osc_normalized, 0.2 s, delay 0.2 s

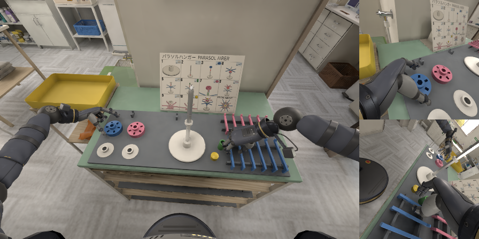R 402 -221 86, 0 0 -100, 7 100 0, 30, tips 15 24 124, 23 70 125, 6 69 125, -10 41 66, -22 39 60. L 560 332 64, -20 -66 -72, -96 29 0, 96, tips 15 10 124, 24 -103 125, 6 -103 125, -10 -40 66, -21 -39 60. Base. Head 0 51. Camera 126 0 628, 63 0 -78, 0 -100 0

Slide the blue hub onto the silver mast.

[0.000, 0.000, 0.000, 0.000, 0.000, 0.000, 0.38, 0.000, 0.000, 0.000, 0.000, 0.000, 0.000, 0.000, 0.000, 0.000, 0.000, 0.000, 0.000, 0.000, 0.000, 0.000, 0.007, 0.008, -0.001, 0.003, -0.011, -0.003, -1.00, 0.000, 0.000, 0.000, 0.000, 0.000, 0.000, 0.000, 0.000, 0.000, 0.000, 0.000, 0.000, 0.000, 0.000, 0.000, 0.000, 0.000, 0.000, 0.000, 0.000]
